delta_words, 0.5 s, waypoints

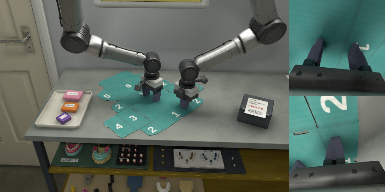R 177 689 938, 0 100 0, 68 0 -73, 0. L 31 689 1008, 0 100 0, -68 0 73, 56. Base. Camera 704, 0 57 83, 100 0 0

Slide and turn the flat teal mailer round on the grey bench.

R left 14 down 5 near 39 cw 9 open 1 L left 2 down 4 near 18 cw 9 B500500500
